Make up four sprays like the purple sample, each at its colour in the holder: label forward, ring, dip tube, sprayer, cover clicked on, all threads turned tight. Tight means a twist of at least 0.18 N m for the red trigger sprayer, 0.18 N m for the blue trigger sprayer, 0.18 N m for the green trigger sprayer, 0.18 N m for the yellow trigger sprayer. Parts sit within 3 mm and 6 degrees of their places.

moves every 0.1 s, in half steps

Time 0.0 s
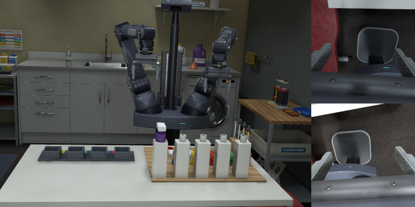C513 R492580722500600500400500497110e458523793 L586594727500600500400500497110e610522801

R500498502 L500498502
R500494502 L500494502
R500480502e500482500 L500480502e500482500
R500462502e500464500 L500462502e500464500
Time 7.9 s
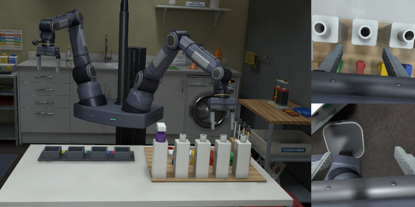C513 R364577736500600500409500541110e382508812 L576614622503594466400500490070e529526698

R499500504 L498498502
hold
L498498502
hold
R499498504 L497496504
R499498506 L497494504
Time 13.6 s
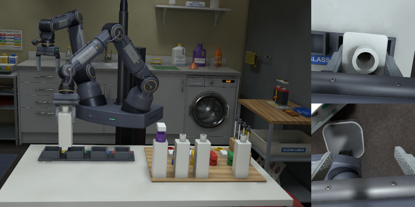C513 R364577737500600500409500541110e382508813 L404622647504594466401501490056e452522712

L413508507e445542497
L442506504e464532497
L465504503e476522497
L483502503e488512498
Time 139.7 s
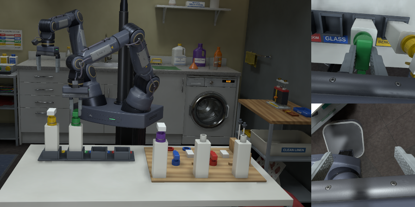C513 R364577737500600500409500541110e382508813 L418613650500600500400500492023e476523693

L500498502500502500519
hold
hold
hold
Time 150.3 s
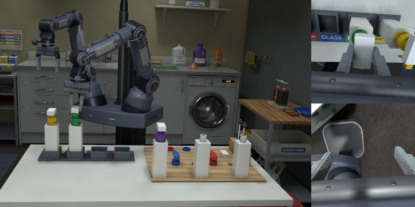C513 R364577737500600500409500541110e382508813 L417607650495600500400495492030e478519697

L504506503
L505508505
L505510505500500500500
L504510503
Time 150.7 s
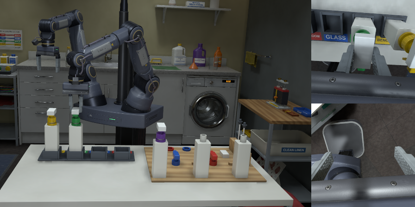C513 R364577737500600500409500541110e382508813 L418609651499600500400499492030e474520697

L502510502
L502510502
L502510502
L502516502
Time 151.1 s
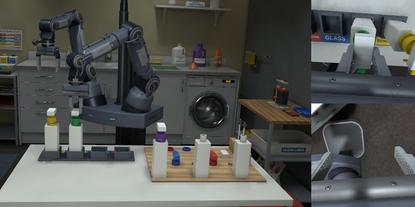C513 R364577737500600500409500541110e382508813 L418610651499600499400499492030e474521697

L502520502
L504524503
L502528502
L501532504
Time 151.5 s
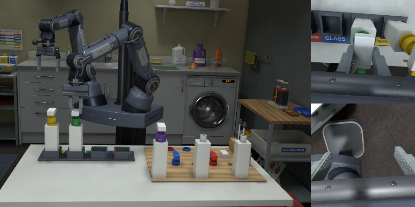C513 R364577737500600500409500541110e382508812 L418611651499600499400499492030e473521697

L501534504
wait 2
L502520502
L502508502502500498516
L502506502
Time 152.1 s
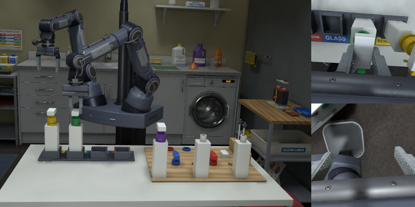C513 R364577737500600500409500541110e382508812 L418611650500600500400500492030e473521697

hold
hold
L504498503500500502500
hold
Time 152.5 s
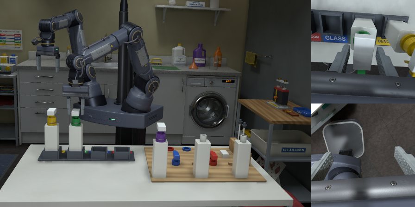C513 R364577737500600500409500541110e382508813 L418612651500600500400500492046e473521697

hold
L500498502
hold
hold
hold
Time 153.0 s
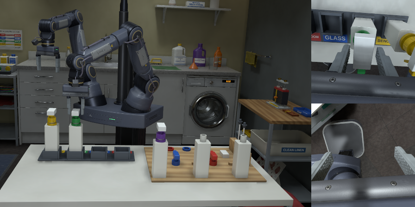C513 R364577737500600500409500541110e382508813 L418611651499600500400499492046e473521697

L502478500500500500524
L506456501
L518452500
L537460497
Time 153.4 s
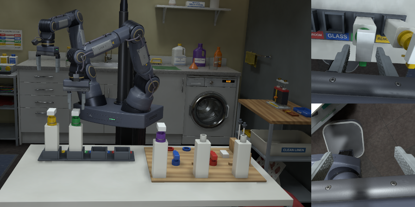C513 R364577737500600500409500541110e382508813 L418606651499600500400499492046e476519699

L565472491
L591482486498500500500
L611494484496500499500
L622502484496500499500
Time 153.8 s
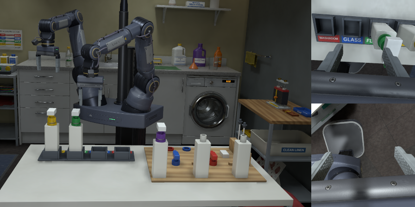C513 R364577737500600500409500541110e382508813 L437600648500600498400499492070e488514702

L626506481494500499500
L628508481492500498500
L628508483492498498500
L628508481490498498500
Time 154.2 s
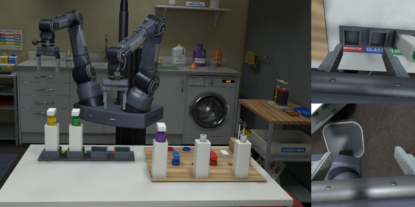C513 R364577737500600500409500541110e382508813 L465602644500600494400499491070e502511708

L628508481490500498500
L624508482490500500500
L628508481488498500500
L628508483486498497500
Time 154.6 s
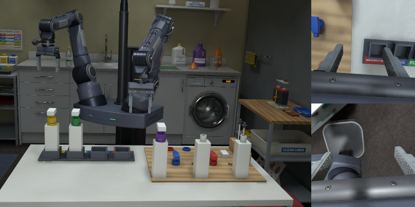C513 R364577737500600500409500541110e382508812 L493604639500599485400499491070e512510715

L624508482488500498500
L626508483488500498500
L628508481488498498500
L624508482488498498500
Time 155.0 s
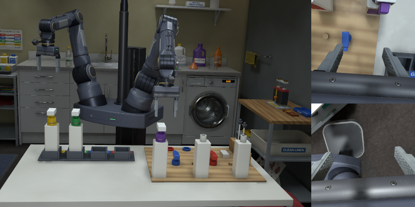C513 R364577737500600500409500541110e382508812 L520606635502597477400500490070e517510717

L626510483488500498500
L626508483490500498500
L626508483492500498500
L624508482492500498500
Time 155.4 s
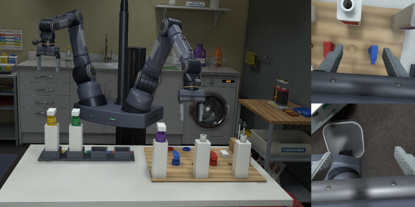C513 R364577737500600500409500541110e382508812 L548609631503595470400500490070e522514712

L628508483492500498500
L624508484494500499500
L624508484
L615508485
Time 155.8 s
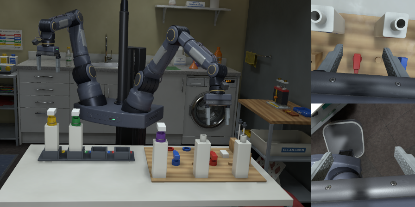C513 R364577737500600500409500541110e382508812 L576611627503594467400500490070e531523704

L604510489
L584512491
L560508494
L540504496
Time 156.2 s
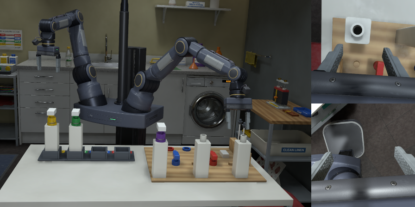C513 R364577737500600500409500541110e382508812 L595614624503594467400500490070e540535697

L520500500
hold
L498496502
hold
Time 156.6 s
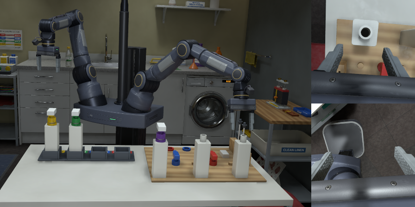C513 R364577737500600500409500541110e382508812 L598614624503594466400500490070e542537697

hold
hold
L497496504
L495496503
hold
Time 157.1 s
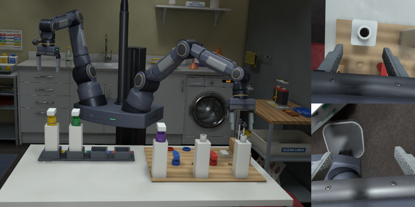C513 R364577737500600500409500541110e382508812 L597614624503594466401500490070e542536697

hold
hold
L499518496
L500540488
L502556482
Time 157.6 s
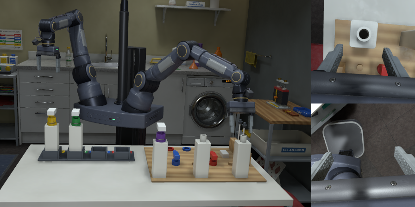C513 R364577737500600500409500541110e382508812 L597617623503594466400500490070e542539695

L502560480498500500500
L500556482
L499550484
L501536486
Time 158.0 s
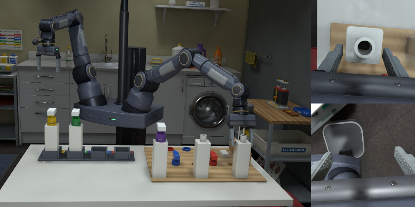C513 R364577737500600500409500541110e382508812 L598631618503594466400500490070e545547691

L500528492500498500482
L499516496
L498510498
hold
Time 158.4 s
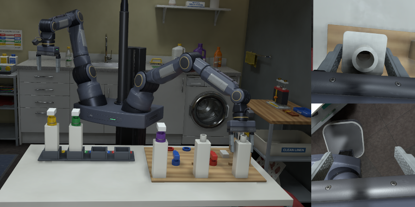C513 R364577737500600500409500541110e382508812 L598636616504594466401500489070e546551689

hold
hold
hold
hold
L500496502500502500495
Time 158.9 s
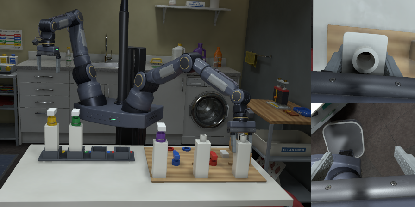C513 R364577737500600500409500541110e382508812 L598636616504594466401500489056e546551689

hold
hold
hold
L493482507
L483464513
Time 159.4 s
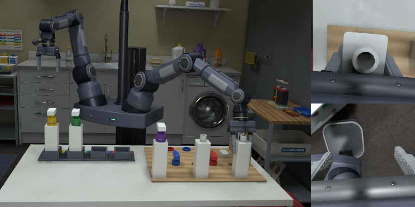C513 R364577736500600500409500541110e382508812 L597635616503594466400500490056e545550689

L464452525
L445448538
L423444548
L407442555
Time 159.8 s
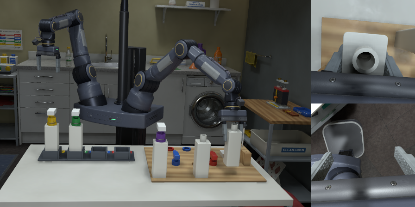C513 R364577737500600500409500541110e382508812 L586624623504594466401500490056e538534696

L395446554
L387452552
L382466547
L377478544
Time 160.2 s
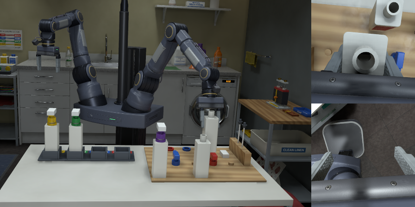C513 R364577737500600500409500541110e382508812 L565615632504594466401500490056e526517710

L376492536
L374500529
L370508525
L373512521
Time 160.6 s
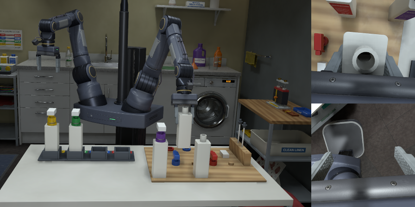C513 R364577737500600500409500541110e382508812 L538614639504594466401500490056e520510720

L374512519
L372512519
L369510520
L371508521
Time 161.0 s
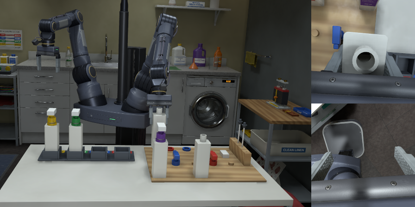C513 R364577737500600500409500541110e382508812 L507617644504594466400501490056e515508720

L373508523
L373506523
L374506519
L374506519e445504470
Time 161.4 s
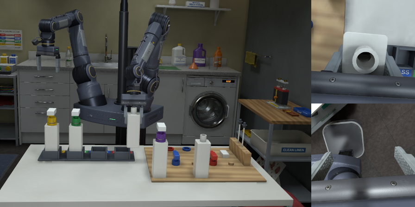C513 R364577737500600500409500541110e382508812 L479619648504594466400501490056e505508715

L374508519
L380510518
L396510518
L418510514
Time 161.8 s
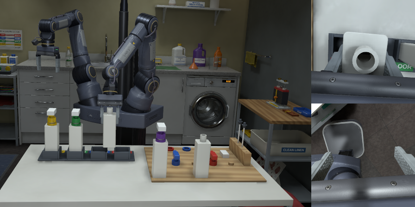C513 R364577737500600500409500541110e382508812 L453622652504594466401501490056e490510710

L441508508
L464504505
L485502505
L497500504
